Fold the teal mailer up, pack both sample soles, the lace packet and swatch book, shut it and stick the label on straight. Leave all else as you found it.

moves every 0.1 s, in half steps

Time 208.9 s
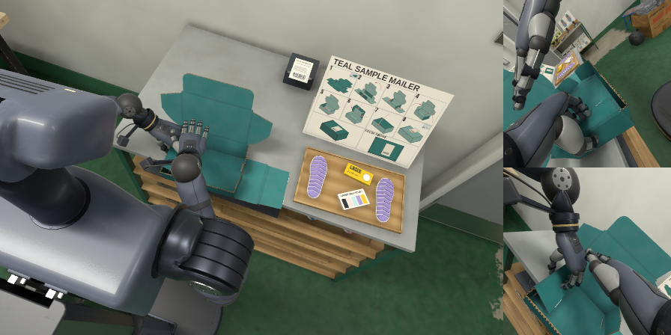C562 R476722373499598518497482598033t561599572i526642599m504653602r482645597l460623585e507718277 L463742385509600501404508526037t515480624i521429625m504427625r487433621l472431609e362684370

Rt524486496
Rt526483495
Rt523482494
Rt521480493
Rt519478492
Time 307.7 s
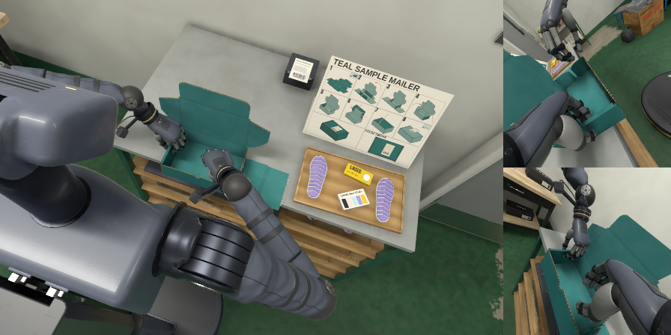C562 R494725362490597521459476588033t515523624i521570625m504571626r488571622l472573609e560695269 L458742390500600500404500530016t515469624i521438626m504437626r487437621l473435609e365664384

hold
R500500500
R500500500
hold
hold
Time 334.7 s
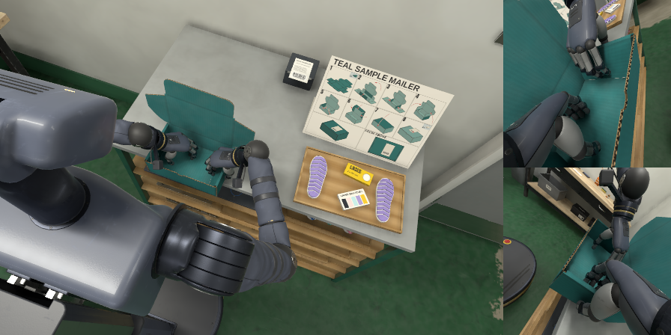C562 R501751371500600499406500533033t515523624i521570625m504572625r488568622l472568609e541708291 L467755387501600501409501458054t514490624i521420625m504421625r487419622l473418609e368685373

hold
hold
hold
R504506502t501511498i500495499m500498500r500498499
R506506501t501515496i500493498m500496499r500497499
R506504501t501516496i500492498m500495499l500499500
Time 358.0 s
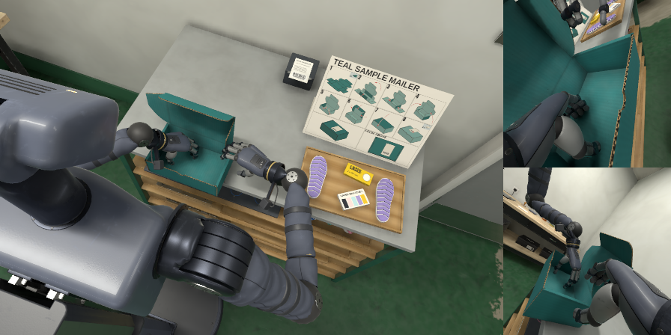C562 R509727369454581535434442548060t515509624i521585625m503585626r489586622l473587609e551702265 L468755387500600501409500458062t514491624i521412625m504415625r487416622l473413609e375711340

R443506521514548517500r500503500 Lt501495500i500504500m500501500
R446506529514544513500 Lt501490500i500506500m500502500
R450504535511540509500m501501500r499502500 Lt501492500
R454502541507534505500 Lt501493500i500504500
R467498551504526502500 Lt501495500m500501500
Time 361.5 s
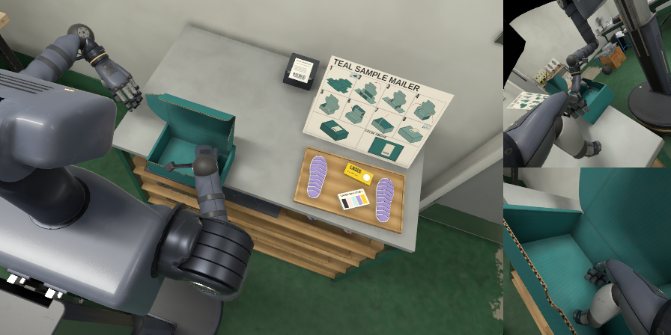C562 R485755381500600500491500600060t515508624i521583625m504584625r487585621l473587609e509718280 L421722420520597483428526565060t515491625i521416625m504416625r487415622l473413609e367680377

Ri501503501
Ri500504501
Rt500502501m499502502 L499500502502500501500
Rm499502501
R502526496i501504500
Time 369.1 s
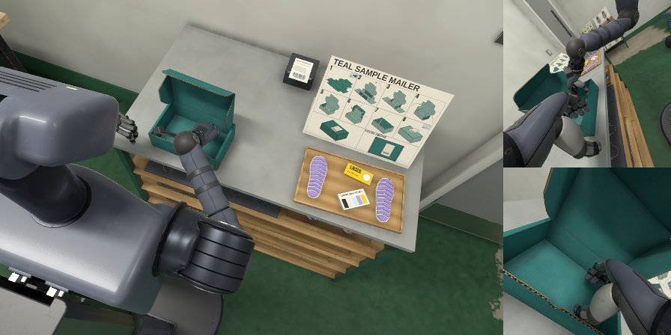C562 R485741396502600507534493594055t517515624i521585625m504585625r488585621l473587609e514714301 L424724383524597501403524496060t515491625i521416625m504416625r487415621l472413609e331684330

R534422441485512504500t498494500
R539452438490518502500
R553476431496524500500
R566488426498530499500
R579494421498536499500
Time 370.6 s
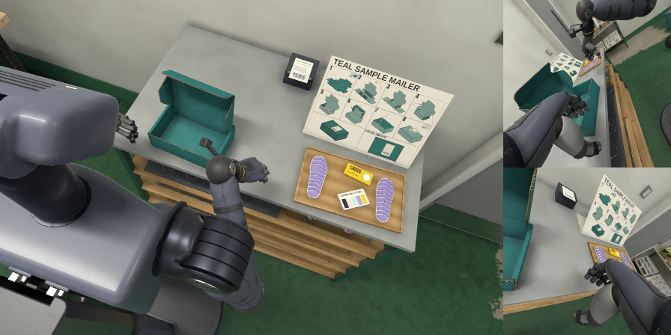C562 R522728357500600500581500559061t515509624i521585625m504585625r488585621l473587609e522716273 L423724383524597501403524496060t515491625i521416625m504416625r487415621l472413609e332684330

R500498496 L500498496
hold
hold
hold
hold
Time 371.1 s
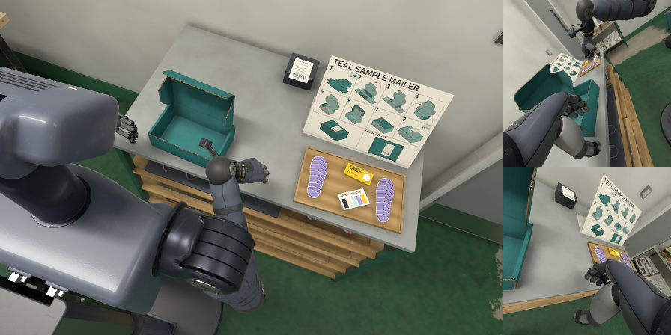C562 R521728357500600500581500559061t515509624i521585625m504585625r488585621l473587609e522716273 L423724383524597501403524496060t515491625i521416625m504416625r487415621l472413609e331683330

B505500500
B518500500
B533500499
R504504510 B543500498
B544500498
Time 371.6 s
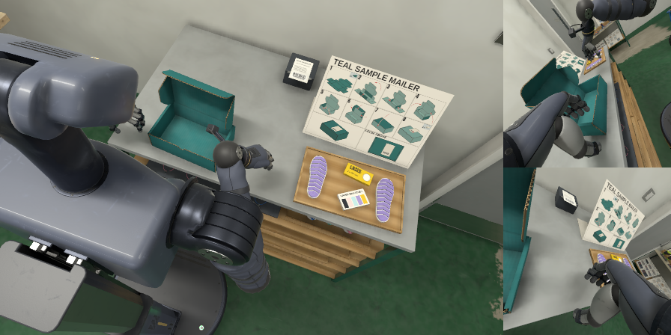C562 R526728371500600500581500559061t515509624i521585625m504585625r488585621l473587609e526716285 L428724397524597501403524496060t515491625i521416625m504416625r487415621l472413609e335683342

B536500499
B521500499
hold
hold
L499498493500500500500
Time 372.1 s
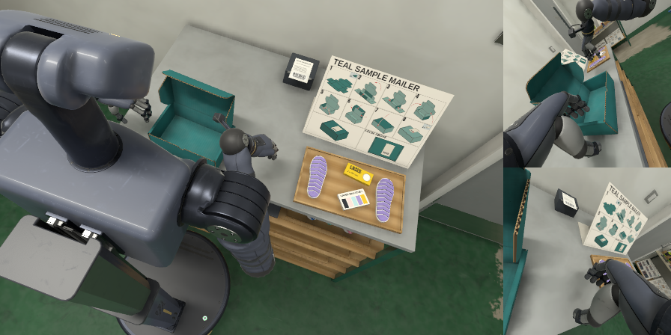C562 R529727377500600500581500559061t515509624i521585625m504585625r488585621l473587609e529716294 L431724404524597501403524497060t515491625i521416625m504416625r487415621l472413609e339683352

L501500503
L501502507
hold
hold
hold
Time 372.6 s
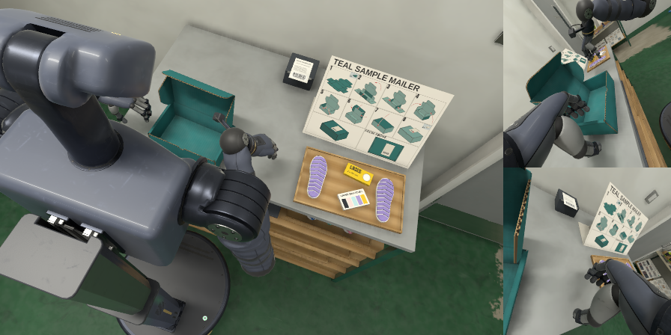C562 R529728378500600500581500559061t515509624i521585625m504585625r488585621l473587609e529716294 L431724404524597501403524496060t515491625i521416625m504416625r487415621l472413609e338683352

hold
hold
R546512500500520500500t500496500i500504500m500504500r500504500l500502500
R589522495500540500500
R605524493500546500500
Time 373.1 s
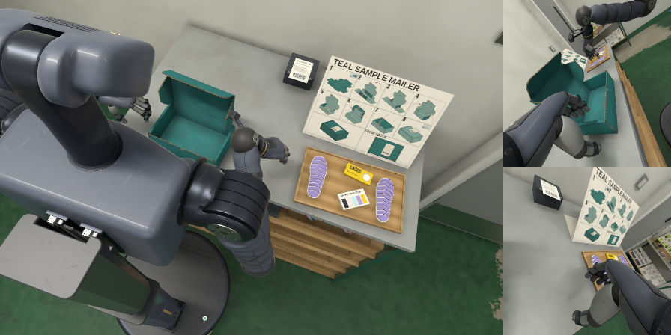C562 R538730378500600499589500546067t515506624i521588626m504588625r487588621l473589609e529716294 L430724404524597501403524496060t515491625i521416625m504416625r487415621l472413609e338683352

R605524495500546500500l500502500e511498511
R604524496500546500500e514498517
R606524495501548498500e511498524
R605524495501548498500e511498531
R605524495501546498500e515496537
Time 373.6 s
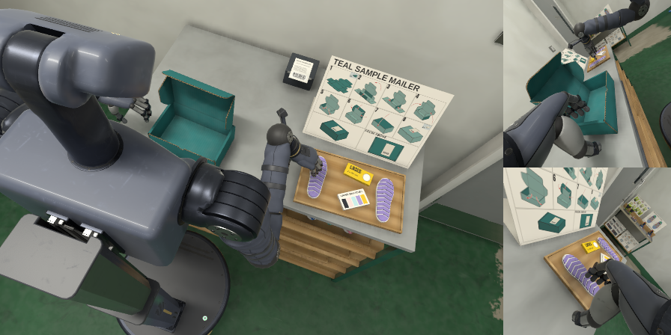C562 R570737376499600500600501499069t515505624i521589625m504589625r487589621l473589609e532715300 L431724404524597501403524496060t515491625i521416625m504416625r487415621l472413609e338683352

R605524495501546498500e519492541
R597522496500544500500e523490543
R560514497500526500500
hold
hold
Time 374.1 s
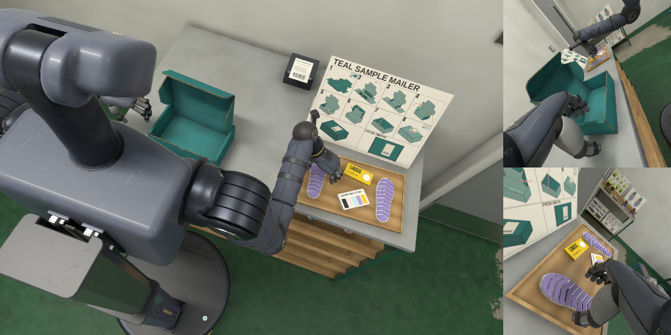C562 R587741376499600500597501474069t515505624i521589625m504589625r487589621l473589609e537713308 L431724404524597501403524496060t515491625i521416625m504416625r487415621l472413609e338683352

hold
hold
hold
R501502503 L501500503
hold
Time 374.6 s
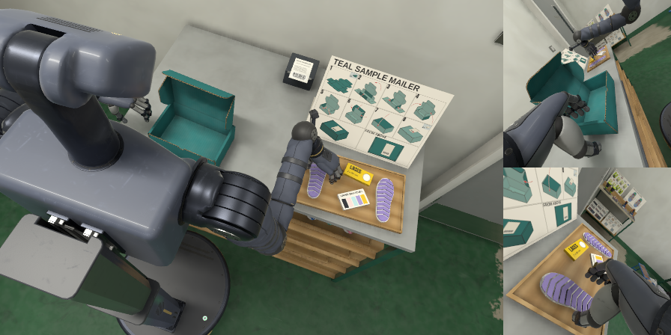C562 R586742376499600500597501475069t515505624i521589625m504589625r487589621l473589609e537713308 L431724405524597501403524496060t515491625i521416625m504416625r487415621l472413609e338683352

hold
hold
R502528501500504500500
R502554501
R500554500
R500540500
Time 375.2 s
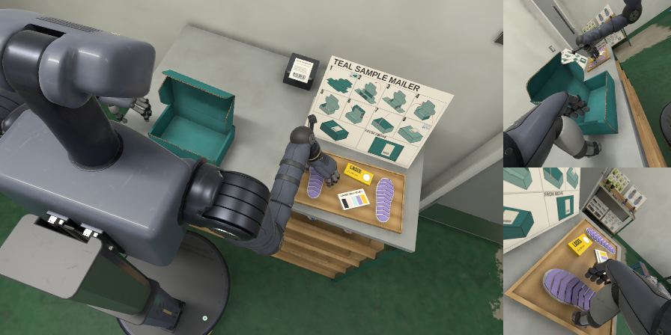C562 R587750376499600500596501473069t515505624i521589625m504589625r487589621l473589609e534714307 L431724405524597501403524496060t515491625i521416625m504416625r487415621l472413609e338683352

R500528500
R500518500
R500508500
R498504499500502500500
hold
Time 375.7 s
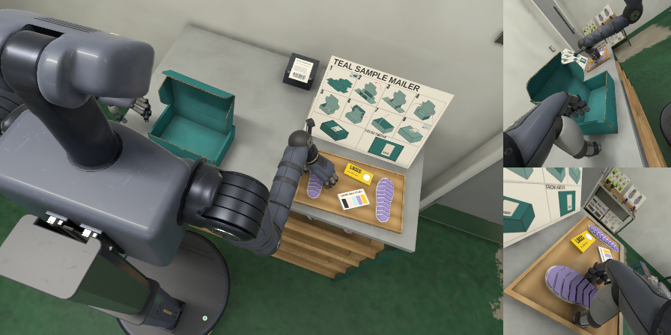C562 R587754376500600500596500473069t515505624i521589625m504589625r487589621l473589609e534714307 L430724404524597501403524496060t515491625i521416625m504416625r487415621l472413609e338683352

R500504500
Rt500505500i500496500m500496500r500496500l500498500
Rt500506500m500495500r500495500l500497500
Rt500506500i500495500r500495500l499498500
Rt500505500i500495500m500495500r500495500l499501499
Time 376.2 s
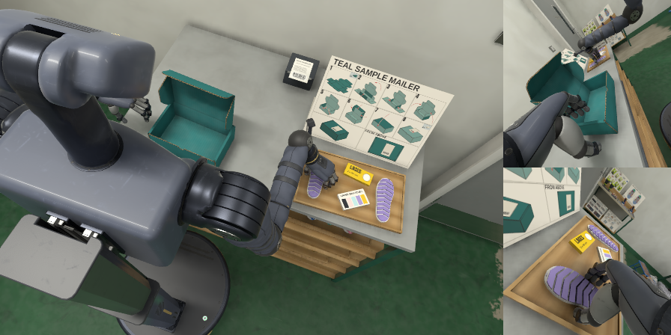C562 R587754376501600500596499472060t515511624i521586625m504587625r488584621l473582611e534714307 L431724404524597501403524496060t515491625i521416625m504416625r487415621l472413609e338683352

Rt500505500m500495500r500495500l499503498
Rt500504500i500495500m500495500r500495500l499504498
Rt500504500i500495500m500495500r500495500l499508498
Rt500504500i500495500m500495500r500495500
Rt500499500i500495500m500495500r500501500
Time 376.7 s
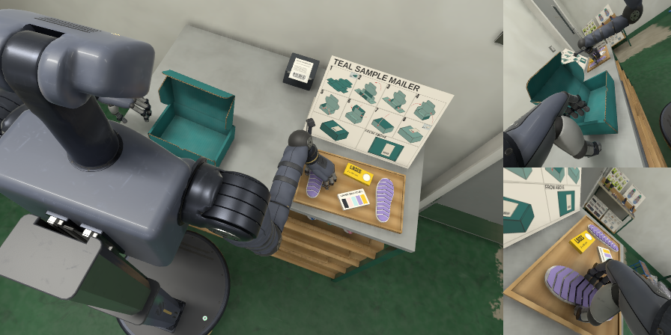C562 R587754376500600500596500472053t515513624i521583625m504580625r487577622l473589609e533714307 L431724404524597501403524496060t515491625i521416625m504416625r487415621l472413609e338683352

Rm500495500r500501500
Ri500495500m500501500
Ri500495500m500501500
hold
Ri500495500
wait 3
Rt500504500i500498500m500499500
Rt500512499i500494499m500497500r500499500
Rt501521497i500489499m500495499r500498500
Rt501522497i500488499m500494499r500497500
Rt501521496i500487498m500492498
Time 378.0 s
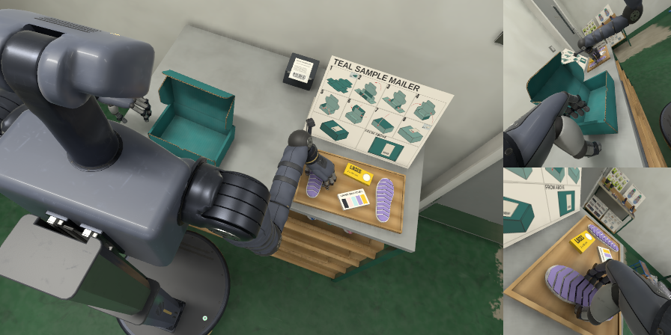C562 R587754376500600500596500472049t515516624i521581625m504579625r487578622l472590609e533714307 L430724404524597501403524496060t515491625i521416625m504416625r487415621l472413609e338683352

Rt501521496i500486498m500492499r500497499
hold
hold
R501486498500498500500
R496468498500494500500
R480454500500490500500 L500500500
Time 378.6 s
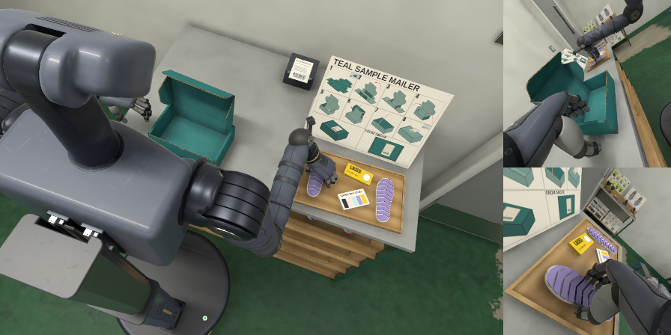C562 R586749376500600500597500475049t515516624i521580625m504578625r487577621l472590609e534714307 L431724405524597501403524496060t515491625i521416625m504416625r487415621l472413609e338684352

R455450503499486502500
R420448505499480502500e487504486
R393450506500476500500e477506482
R385456505500472500500
R386464503500470500500
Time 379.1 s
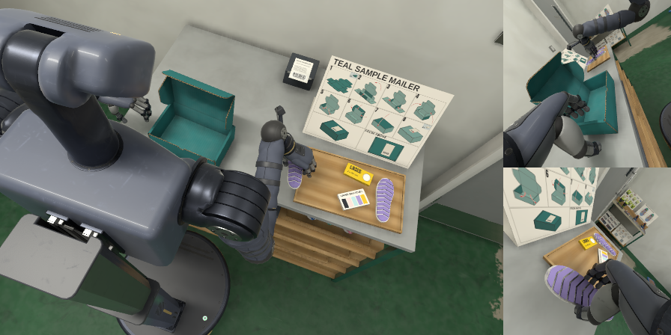C562 R564737377500600500600500494049t515516624i521580625m504578625r487577621l472590609e529716303 L431724405524597501403524496060t515491625i521416625m504416625r487415621l472413609e338683352

R389470496500466500500
R392476489499462502500e480504470
R392480482499460502500e486502468
R392482482499458502500e487502470
R393486491499456502500e486502481
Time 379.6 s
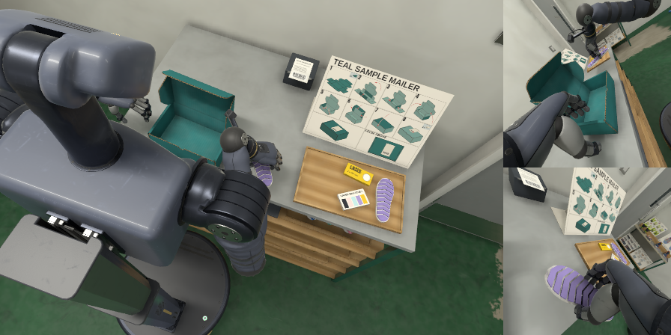C562 R531730374500600500594500534049t515516624i521580625m504578625r487577621l472590609e523717295 L431724405524597501403524496060t515491625i521416625m504416625r487415621l472413609e338684352

R397490506500456500500e487500495
R401496523500454500500e488502512
R404500537499452502500e488502528
R401502543499450502500e490502535
R401500545501450503500e488502538
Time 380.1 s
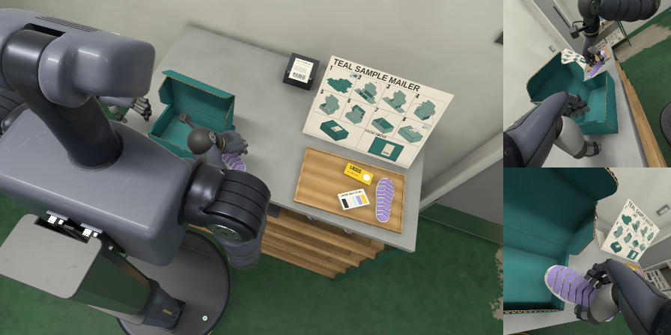C562 R503729382501600500570500572048t515516624i521580625m504578625r487577621l472590609e520717299 L431724405524597501403524496060t515491625i521416625m504416625r487415621l472413609e338683352

R401502543499452502500e482502542
R403502543500456500500e478500547
R407504550502466501500e470498550
R415508557501474503500e463494556
R424512572501482503500e476488572
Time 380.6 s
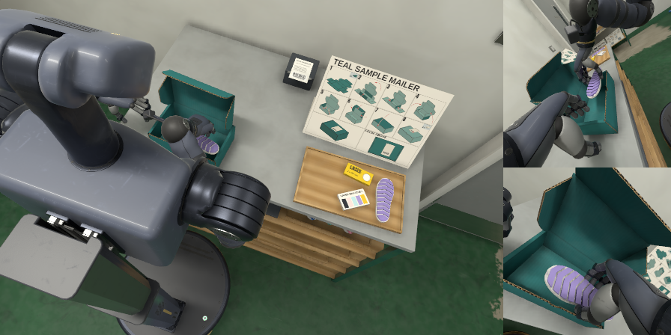C562 R480730393501600500544500590048t515516624i521580625m504578625r487577621l472590609e512717313 L431724405524597501403524496060t515491625i521416625m504416625r487415621l472413609e338683352

R437516577501486503500e497480588
R465510552e506484561
R492504518
hold
R501498498
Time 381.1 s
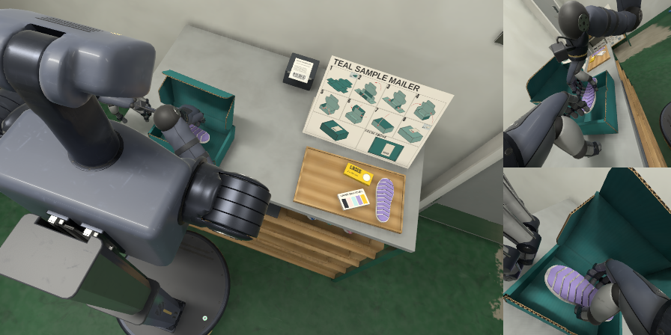C562 R471733404500600500538500593048t515516624i521580625m504578625r487577621l472590609e512714325 L431724405524597501403524496060t515491625i521416625m504416625r487415621l472413609e338684352

R500498500500500500500
hold
hold
L500500500
hold
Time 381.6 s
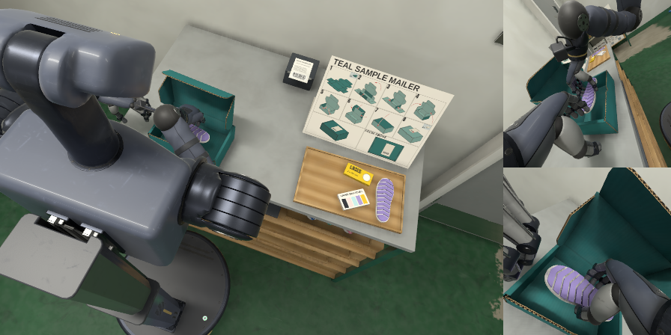C562 R471733404500600500538500593048t515516624i521580625m504578625r487577621l472590609e512714325 L430724405524597501403524496060t515491625i521416625m504416625r487415621l472413609e338684352

hold
hold
R506528518
R509554530 L500500500
R510570528
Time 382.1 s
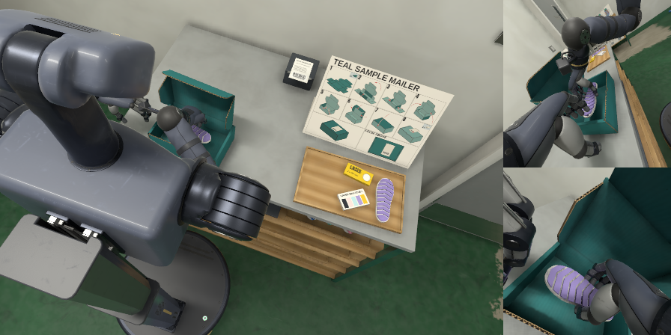C562 R472738407500600499538501593048t515516624i521580625m504578625r487577621l472590609e512714325 L430724405524597501403524496060t515491625i521416625m504416625r487415621l472413609e338684352

R507574518
R505566509
R502552501e507500494
R501536498
R500524500
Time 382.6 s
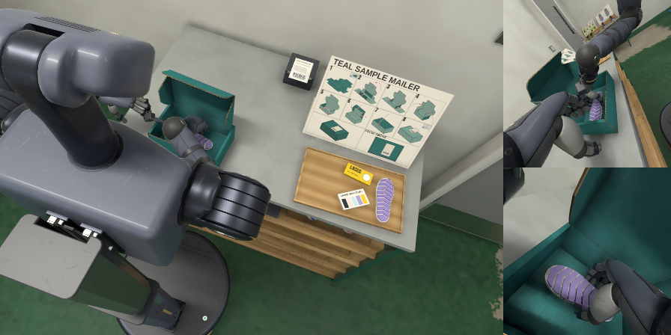C562 R473755410500600500538500593048t515516624i521580625m504578625r487577621l472590609e514714323 L430724405524597501403524496060t515491625i521416625m504416625r487415621l472413609e338683352

R500512500
hold
hold
Rt500516497i499490499m501494499r500499500 L488500512501504498500
Rt500506500i500497500m500498500 L477502523501506498500
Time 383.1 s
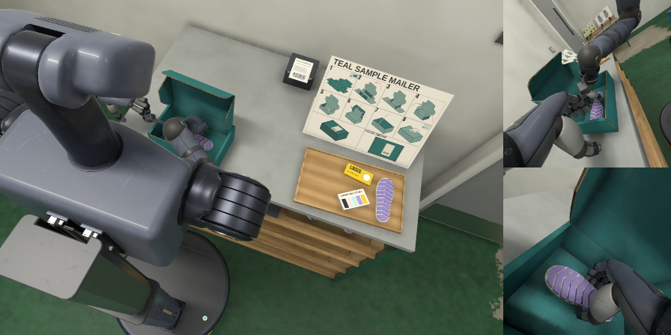C562 R473755410500600500538500593049t515515624i521580625m504578625r487577621l472590609e514715323 L429724406525597501403525498060t515491625i521416625m504416625r487415621l472413609e338683352

Rt500499500i500501500m500501500r500501500l500501500 L471502527499508497500
R499500497t500498500i500502500m500502500r500502500l500502499 L471502527499508497500
R499484497t500497500i500503500m500504500r500504500l500504499 L472500529501508498500
R498460495t500496500i500504500m500504500r500505500l500505498 L473502528501508498500
R494430482t500495500i500505500m500505500r500507500 L474502526499508497500
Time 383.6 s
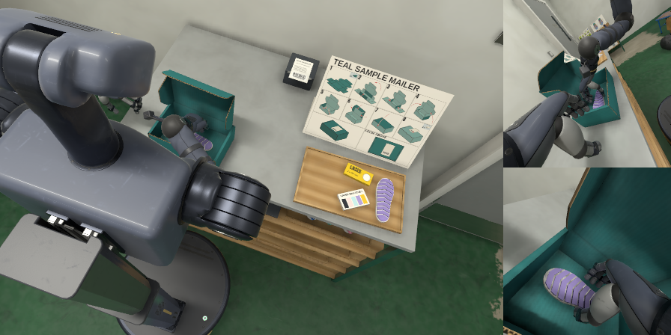C562 R473749409500600500538500593058t515511624i521584625m504583625r487582621l473594607e513715323 L421725414527596499404527505060t515491625i521416625m504416625r487415621l472413609e339683355

R494410467500502500500i500502500m500504500l500501500 L475500524499506497500
R503412447500504500500l500498501e503504488 L486500513500504500500
R520426432498508499500l500495502e512506477 L496500505
R549452432498516499500l500495502e522508464
R572474439498524499500e530508454 L501500498
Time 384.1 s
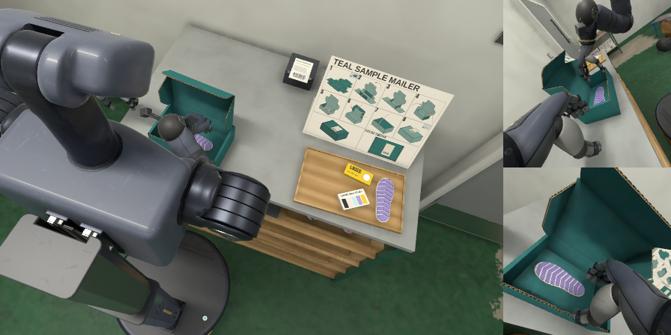C562 R479730394499600500546500589063t515508624i521586625m504586625r487586621l472590609e515716318 L418725416528596498404528508060t515491625i521416625m504416625r487415621l472413609e340683357

R590486447498534499500e531506452
R597492452498542499500l500499500e529504453
R602496454499548497500e523504456
R604498455499552497500e521502457
R605500453498548499500e525498456
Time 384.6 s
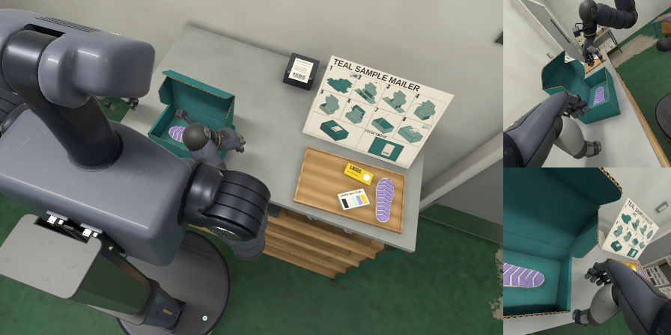C562 R506729381499600500579500562063t515508624i521586625m504586625r487586621l473588609e523717305 L418725416528596498404528508060t515491625i521416625m504416625r487415621l472413609e339683357

R606500456500542500500e524496454
R604500460501536498500e507500449
R602500461499530497500e488500447
R599502462499528497500e487498453
R600504464499528497500e501496461
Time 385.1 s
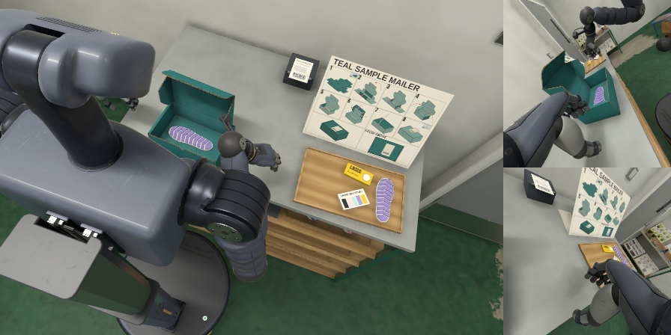C562 R534729370499600500594501535063t515508624i521586625m504586625r487586621l473588609e524717291 L418725416528596498404528508060t515491625i521416625m504416625r487415621l472413609e339683357

R604504466498526499500e501496472
R607504469500526500500e497498481
R605506473501526498500
R604508475499524497500
R605508478499524497500
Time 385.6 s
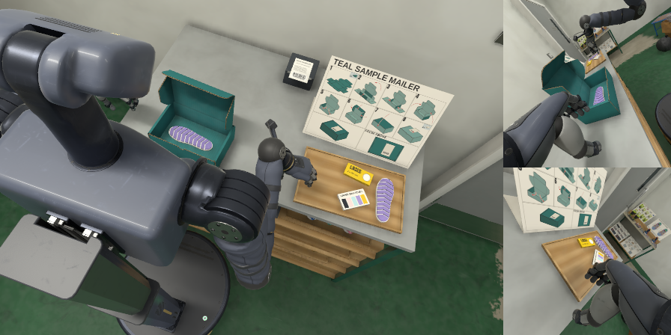C562 R563730363499600500599501512063t515508624i521586625m504586625r487586621l473588609e526716287 L418725416528596498404528508060t515491625i521416625m504416625r487415621l472413609e339683357

R606508480501524498500
R606508482500522500500e538492508
R607510485500520500500e544490510
R608510485501520498500
R608510487499518497500
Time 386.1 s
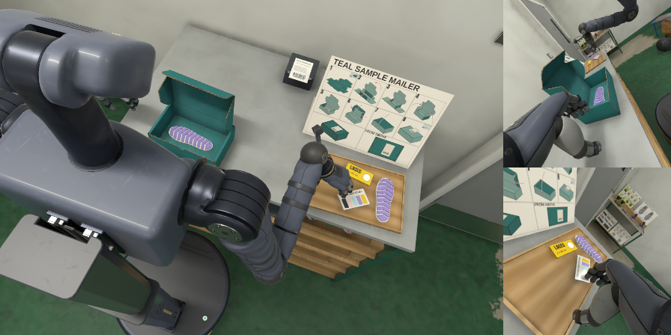C562 R592733358499600500600501492063t515508624i521586625m504586625r487586621l473588609e536713290 L418725416527596498404528508060t515491625i521416625m504416625r487415621l472413609e339683357

R607512489499518497500
R608514492501516498500
R609516494501514498500e552478526
R610516497501514498500
R612516498501512498500
